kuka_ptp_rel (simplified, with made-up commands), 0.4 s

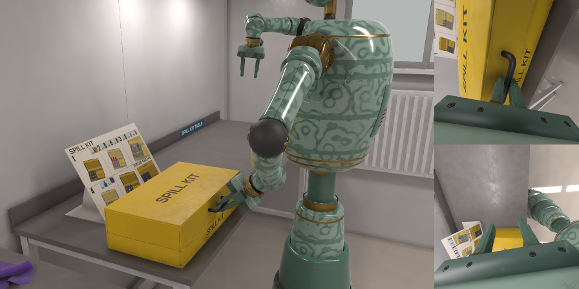R joints 114 55 -99 121 -113 108 -70, 380 -229 476, 10 0 -100, -98 -19 -10, 49. L joints 7 62 -82 117 -23 -73 42, 267 294 106, 77 3 -63, -63 -1 -77, 12. Torso joints 549. Base. Camera -210 1314 667, 42 -86 -30, -90 -43 -1

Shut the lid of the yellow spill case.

R: PTP_REL {A1 0.00, A2 0.05, A3 -0.01, A4 0.04, A5 0.00, A6 -0.01, A7 -0.01}
L: PTP_REL {A1 0.03, A2 0.30, A3 0.10, A4 0.54, A5 0.22, A6 -0.09, A7 -0.32}
L: GRIP(8.8)
